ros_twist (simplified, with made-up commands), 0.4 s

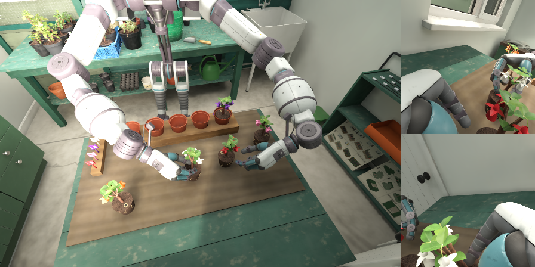R 772 201 89, -36 68 -64, 89 46 0, 9, tips 22 36 153, 23 78 155, 8 54 93. L 733 411 102, -38 -66 -64, -87 49 1, 22, tips 21 -28 153, 22 -87 155, 9 -54 93. Base. Camera 1141 252 733, -64 -2 -76, -1 100 -1

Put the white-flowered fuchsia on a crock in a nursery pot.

right_twist: {linear: {x: 0.000, y: 0.000, z: 0.000}, angular: {x: 0.00, y: 0.00, z: 0.00}}
right_gripper: {position: 0.002}
right_thumb: {thumb_x: 0.000, thumb_y: 0.012, thumb_z: 0.000}
right_index: {index_x: 0.003, index_y: -0.017, index_z: 0.000}
right_middle: {middle_x: 0.000, middle_y: 0.000, middle_z: 0.000}
left_twist: {linear: {x: 0.000, y: 0.000, z: 0.000}, angular: {x: 0.00, y: 0.00, z: 0.00}}
left_gripper: {position: 0.022}
left_thumb: {thumb_x: 0.000, thumb_y: 0.000, thumb_z: 0.000}
left_index: {index_x: 0.000, index_y: 0.000, index_z: 0.000}
left_middle: {middle_x: 0.000, middle_y: 0.000, middle_z: 0.000}
cmd_vel: {linear: {x: 0.000, y: 0.000}, angular: {z: 0.000}}
